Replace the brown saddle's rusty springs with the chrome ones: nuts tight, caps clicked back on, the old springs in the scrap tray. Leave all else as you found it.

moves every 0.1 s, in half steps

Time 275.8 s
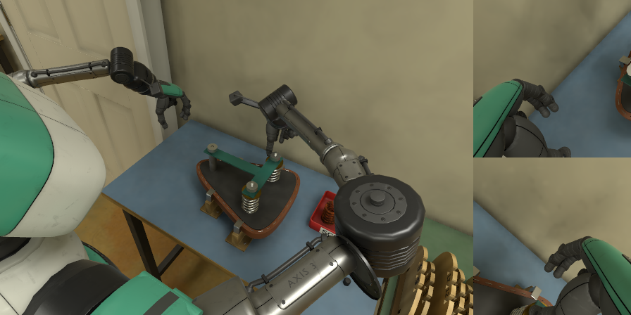C543 R531628411500600500539500592046t522513625i524574625m506574625r490540566l479540559e546570306 L460623428500600500429500429050t515486624i524421626m507421625r490460566l478461560e359584394

R538500487t498511499
R531500469t493508499
R513502456t491502500
R491504456t489495501
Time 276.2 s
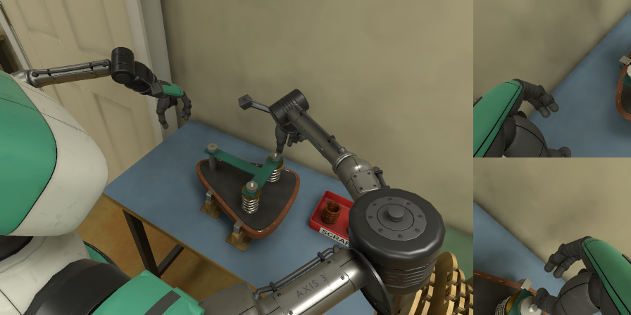C543 R535627406500600501540499592023t519535621i524574625m506574625r490540566l479540559e549571302 L461623429500600500429500429050t515486624i524421626m507421625r490460566l478461560e359584394

R472504468t490487502e505490485
R458502486t494481503
R456502509t500479504
R465504525t507481503
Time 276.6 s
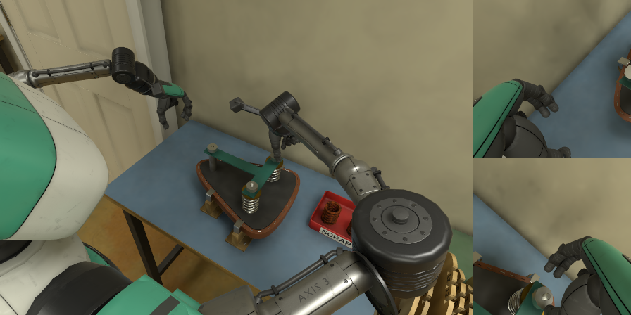C543 R530627403500600501539500592039t502519623i524574625m506574625r490540566l479540559e549569301 L461623428500600500429500430050t515486624i524421626m507421625r490460566l478461560e359584394

R485506538t513490502
R509504539t513500501
R529502525t510507501
R539502506t505511500
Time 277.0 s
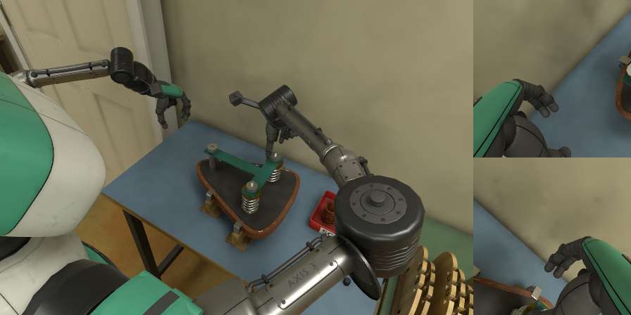C543 R531628411500600500539500592052t523507625i524574625m506574625r490540566l479540559e546570307 L460623428500600500429500429050t515486624i524421626m507421625r490460566l478461560e359584394

R538500487t499513500
R531502470t495513500
R518502459t486512500e518492463
R505502457t483508500
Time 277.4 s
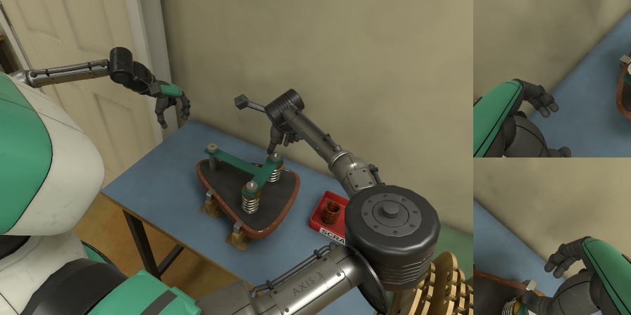C543 R533628407499600501539500592037t535522623i524574625m506574625r490540566l479540559e548570302 L460623429500600500429500429050t515486624i524421626m507421625r490460566l478461560e359584394

R489504468t477502500
R483504474t475495501
R487504473t475492501
R496504474t478491500
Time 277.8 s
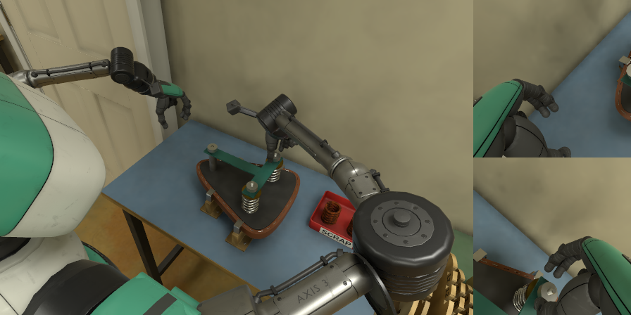C543 R529628401500600500540500592037t513522624i524574625m506574625r490540566l479540559e549569299 L460623428500600500429500430050t515486624i524421626m507421625r490460566l478461560e359584394

Rt483496498
Rt500498500
R497500499t508499501
Rt511500501
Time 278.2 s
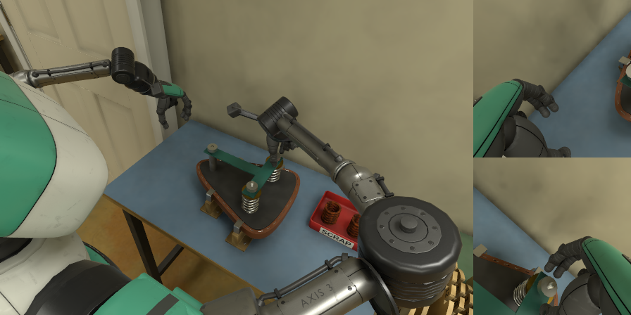C543 R529628400500600500539500592040t510519624i524574625m506574625r490540566l479540559e550569298 L461623428500600500429500429050t515486624i524421626m507421625r490460566l478461560e359584394

R500500500
R503498507
R500496517
R492496529
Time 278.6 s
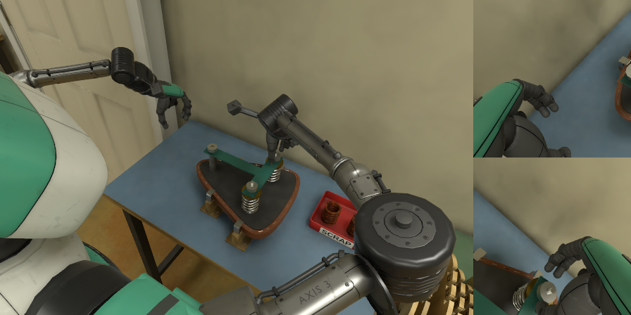C543 R529628402500600500539500592040t515518624i524574625m506574625r490540566l479540559e549569299 L461623428500600500429500429050t515486624i524421626m507421625r490460566l478461560e359584394

R486500536
R496500540
R514500535t500504500
R530500522e494500511
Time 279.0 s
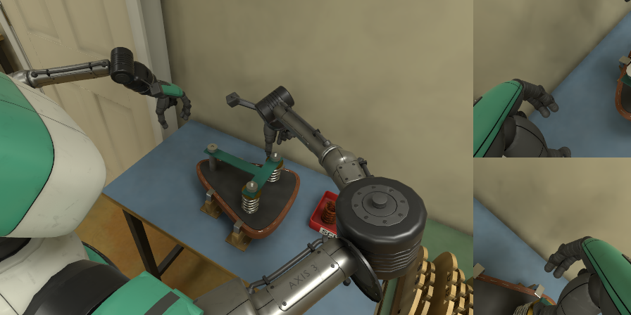C543 R529628410500600500539500592042t517517624i524574625m506574625r490540566l479540559e546570306 L460623428500600500429500429050t515486624i524421626m507421625r490460566l478461560e359584394

R539500506t498505500
R537500485
R528502468t493501500
R509500458t492497501
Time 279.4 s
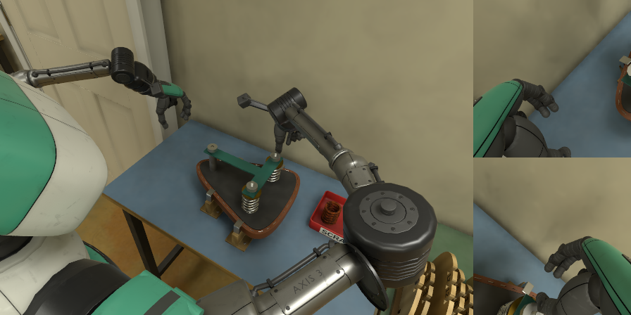C543 R535628409500600501539500592030t519528623i524574625m506574625r490540566l479540559e548570304 L460623429500600500429500429050t515486624i524421626m507421625r490460566l478461560e359584394

R490502457t492491501
R469502469t496486502
R459502488t500485502
R459500512t505488501
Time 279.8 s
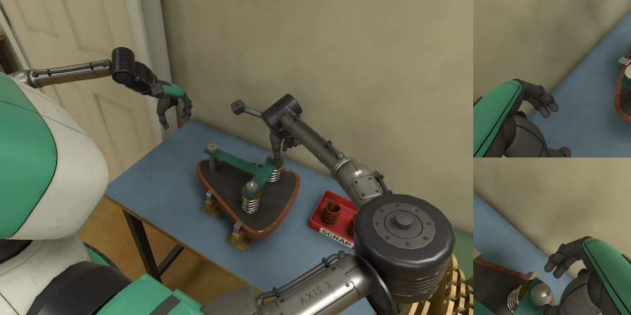C543 R530628403500600500539500592042t507516624i524574625m506574625r490540566l479540559e549570300 L461623428500600500429500429050t515486624i524421626m507421625r490460566l478461560e359584394

R470500529t507494501
R491500538t507499500e481494533
R511502534t505503500
R530500521t503505500
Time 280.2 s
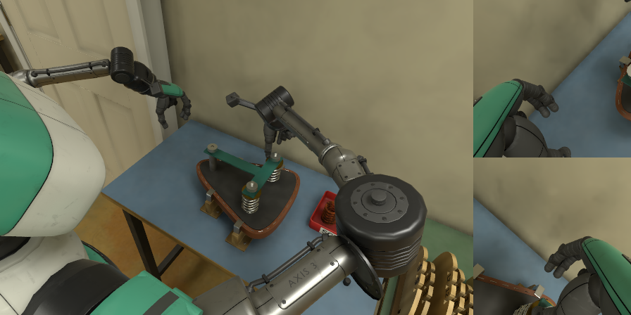C543 R529628410500600500539500592046t518512625i524574625m506574625r490540566l479540559e546569306 L460623428500600500429500429050t515486624i524421626m507421625r490460566l478461560e359584394

R538502504t500506500
R537498485t497507500
R531500469t491507499
R516500457t489503500
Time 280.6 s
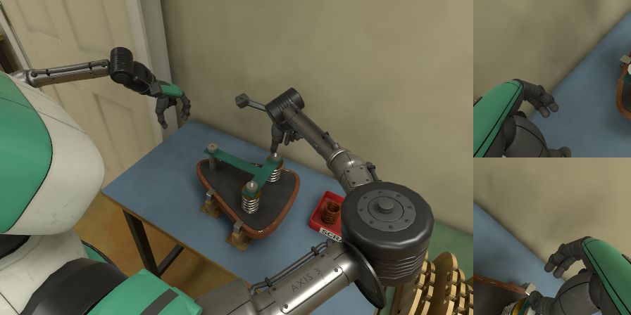C543 R534628408500600501540499592029t527529623i524574625m506574625r490540566l479540559e547571304 L460623429500600500429500429050t515486624i524421626m507421625r490460566l478461560e359584394

R496502452t487494501
R473506453t484486502
R461510460497498499500t484478503
R465512471t488469505
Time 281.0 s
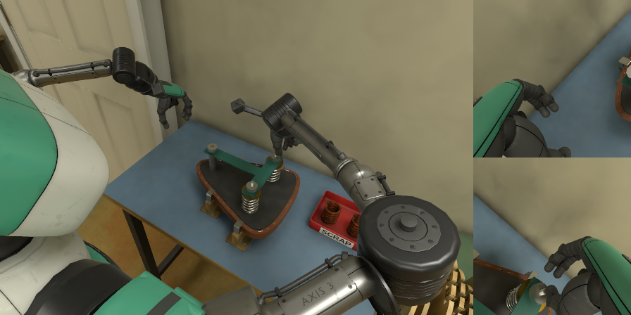C543 R530627401500600501540499592019t509540619i524574625m506574625r490540566l479540559e550570298 L461623428500600500429500430050t515486624i524421626m507421625r490460566l478461560e359584394

Rt495464505
Rt500465504
Rt506489501
Rt508507501
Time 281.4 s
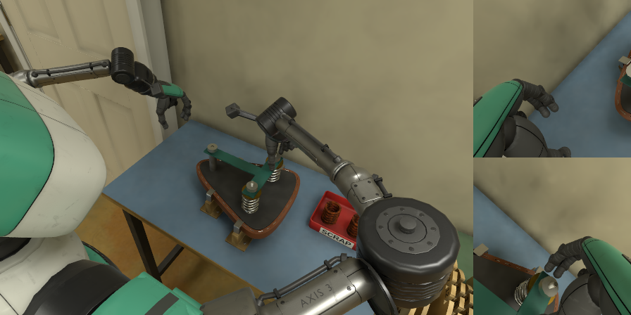C543 R529629400500600500539500592053t508506624i524574625m506574625r490540566l479540559e550570298 L460623428500600500429500429050t515486624i524421626m507421625r490460566l478461560e359584394

Rt507513501
Rt504510500
hold
R501500504e497492503
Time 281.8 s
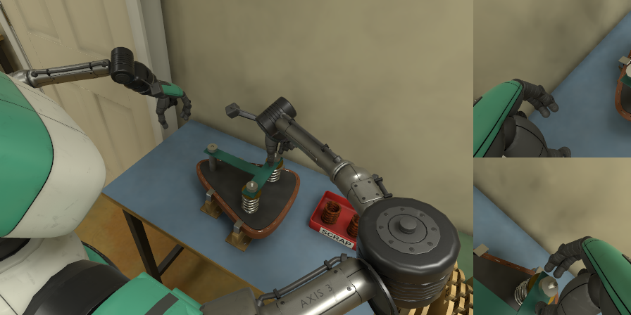C543 R528628400500600500539500592040t515519624i524574625m506574625r490540566l479540559e550570298 L460623428500600500429500429050t515486624i524421626m507421625r490460566l478461560e359584394

R504498511
R500496522
R490498530
R490500536
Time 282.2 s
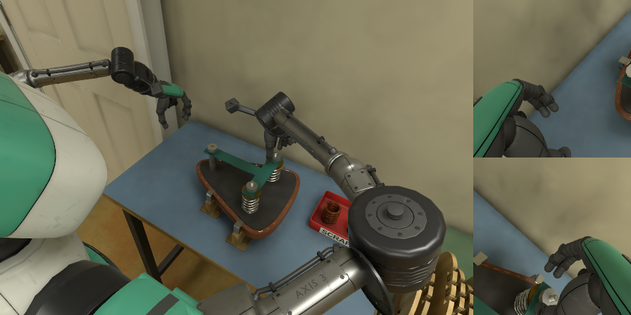C543 R528628404500600500539500592041t515517624i524574625m506574625r490540566l479540559e548569302 L460623428500600500429500429050t515486624i524421626m507421625r490460566l478461560e359584394

R501500540
R518500534t500505500
R533502519t499506500
R548502501t497506499
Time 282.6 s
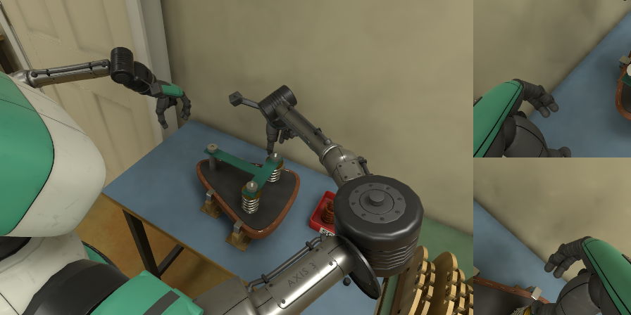C543 R531628411500600500539500592040t521519625i524574625m506574625r490540566l479540559e546571307 L460623428500600500429500429050t515486624i524421626m507421625r490460566l478461560e359584394

R557500482t494505499
R544502459t491501499e522496457
R507500441t495498500
R471498447t499497500
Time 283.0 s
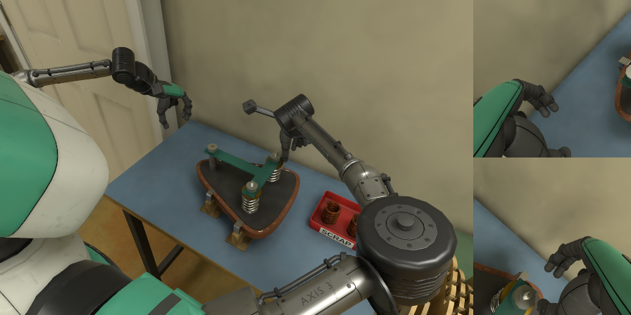C543 R538628404500600500539500592036t513522624i524574625m506574625r490540566l479540559e550570299 L461623428500600500429500429050t515486624i524421626m507421625r490460566l478461560e359584394

R445500470t501497501
R448500493
R472500500
Rt501500500
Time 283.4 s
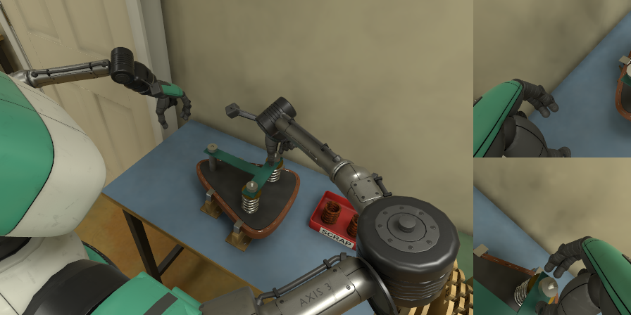C543 R529629400500600500539500592039t514519625i524574625m506574625r490540566l479540559e550570298 L460623428500600500429500429050t515486624i524421626m507421625r490460566l478461560e359584394

Rt501500500
hold
R498500501
Rt500503500i500498500m500497500
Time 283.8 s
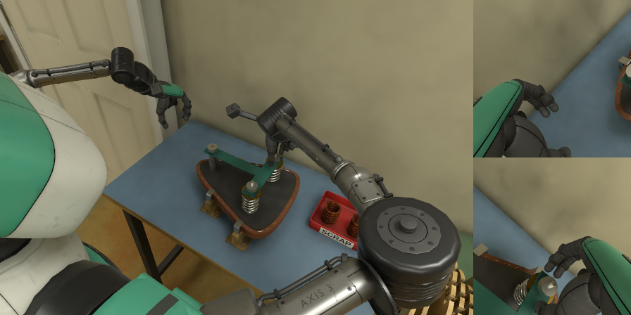C543 R529629400500600500539500592039t515520624i524574625m506574625r490540566l479540559e550570298 L460623428500600500429500429050t515486624i524421626m507421625r490460566l478461560e359584394

R498500501t500509500i500492500m500492500
Rt500512500i500489500m500488500
R498498501t500512500i499488500m500488500
Rt500502500i499499500m500499500
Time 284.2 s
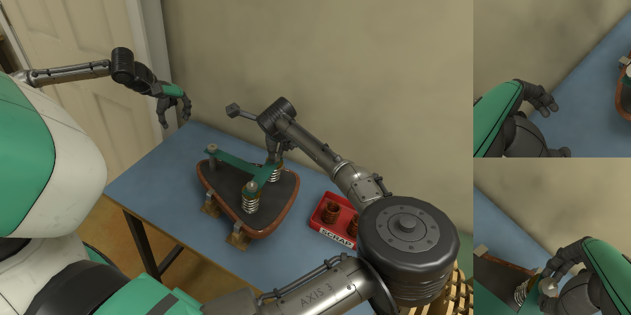C543 R529628400500600500539500592021t515528625i524563626m506565626r490540566l479540559e550570298 L460623428500600500429500429050t515486624i524421626m507421625r490460566l478461560e359584394

Rt501509497i499498499m500496497r500500498l500500499
R499500498500506500500t502518493i499495497m500493495r500500497l500500497
R500500500500536500500t503522492i499492497m500490495l501500497
R499498503500568500500t502517495i499494498m500491497r500500497e474480544
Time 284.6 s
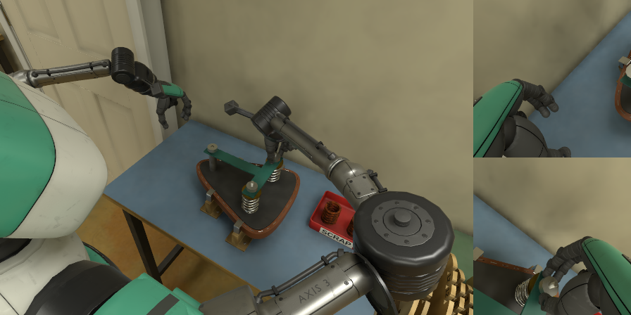C543 R529629400500600500554500584019t514530624i524564624m506566625r490540563l479540557e549569300 L461623428500600500429500429050t515486624i524421626m507421625r490460566l478461560e359584394

R499498503500586500500t502518494i499492498m500489496r500500497l501501498
R501498502499592498500t503521493i498491498m500488496l500500498
R500498500497592499500t505524492i498489497m499486495r500500497l500500498e450490569
R502500499498592501500t507525491l500500498
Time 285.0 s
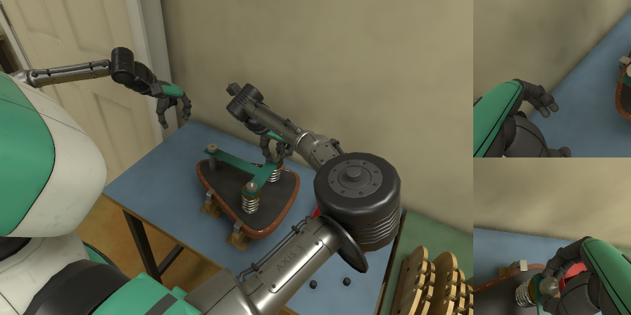C543 R529629401500600500594500534019t511531624i524563625m506566625r491540560l479540554e541566313 L460623428500600500429500429050t515486624i524421626m507421625r490460566l478461560e359584394

R501500497498592501500m499485494r500500497l500501498
R500500496497588499500t510525491l500501498
R499500496497566499500
R499500496498544501500t512525491r499501499l500501498e469506530
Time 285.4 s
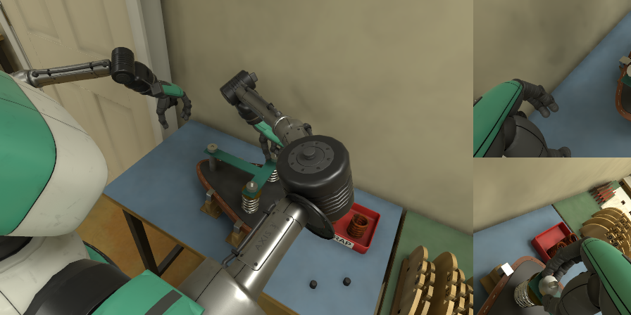C543 R530629401500600500598500481018t510531623i524563625m507565625r491540558l479541552e531569324 L461623428500600500429500429050t515486624i524421626m507421625r490460566l478461560e359584394

R499498498500486500500
hold
Rt513525490r500501499
hold
